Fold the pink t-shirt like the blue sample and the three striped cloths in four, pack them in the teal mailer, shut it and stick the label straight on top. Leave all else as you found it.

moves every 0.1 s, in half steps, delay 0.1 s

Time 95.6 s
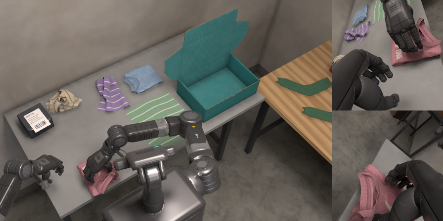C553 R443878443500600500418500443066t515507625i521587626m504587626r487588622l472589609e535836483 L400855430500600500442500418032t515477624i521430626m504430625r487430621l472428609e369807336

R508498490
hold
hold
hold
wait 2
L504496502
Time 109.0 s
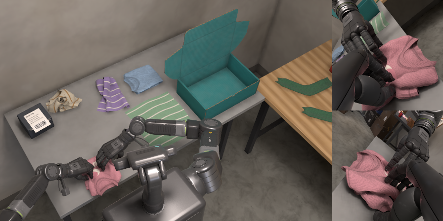C553 R450885461476596484422471445057t515511624i521583625m504583626r488583621l473585609e555843478 L428885446519597512420523445000t514461624i521446627m501446625r487453622l472451610e374829358

hold
hold
R498510495497500501500t500505501i500495500m500495500r500495500l500494500
R495510491
R493510491i500495500m500495500r500495500l500495500
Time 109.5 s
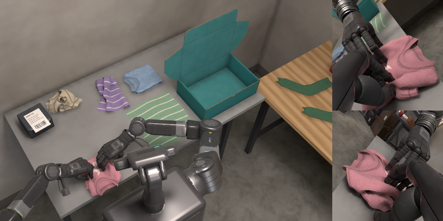C553 R450885460476596484421471445050t515514624i521579625m504579626r488579621l473580609e555844478 L429886446519597512420523445000t514461624i521446627m501446625r487453622l472451610e374829358

R491510490t500504500i500495500m500495500r500495500l500495500
R491510490t500504500i500495500m500494500r500495500l500494500
R491510490t500504500i500495500m500495500r500495500l500495500
R493510491t500504500i500495500m500494500r500495500l500495500
R493510491t500504500i500495500m500495500r500495500l500495500
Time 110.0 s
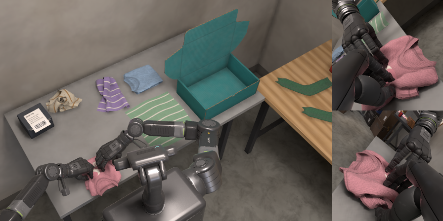C553 R447886459476596484422471445036t515520624i521571625m504571626r488571621l473572609e553844478 L428886446519597512420523445000t514461624i521446627m501446625r487453622l472451610e374829358

R493510491t500504500i500495500m500495500r500495500l500495500
R493508491t500503500i500495500m500495500r500495500l500495500
R493508491t500503501i500495500m500495500r500495500l500495500
R493508491t500503501i500495500m500495500r500495500l500495500
R493508491t500503500i500495500m500495500r500495500l500495500
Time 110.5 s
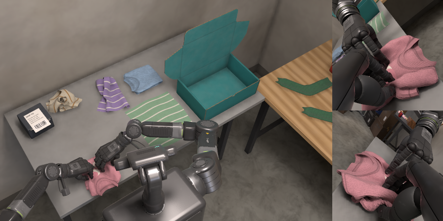C553 R446886458476596483422471445022t515526624i521563625m504563625r488563621l473564609e551845478 L428885446519597512420523445000t514461624i521446627m501446625r487453622l472451610e374829358

R493508491t500505500i500495500m500495500r500495500l500495500
R494508493t500505500i500495500m500495500r500495500l500495500
Ri500495500m500495500r500495500l500495500
Rt500505500i500494500m500495500r500495500l500495500
Rt500506500i500494500m500494500r500495500l500495500
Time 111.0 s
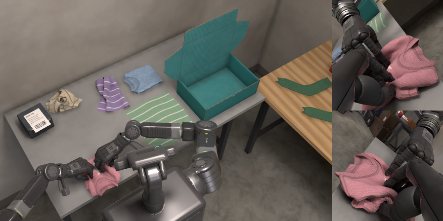C553 R445886457476596483422470445012t515530625i521557626m504557626r488556622l472556609e550845478 L428885446519597512420523445000t514461624i521446627m501446625r487453622l472451610e374829358

Ri500493499m500494499r500495500l500495500
Rt500502499i500492498m500498499r500495500l500495500
Rt501512497m500496498r500493500l500495500
Rt503530489i498484493m501491496r500495500
R503508499t506545478i497476488m501487493
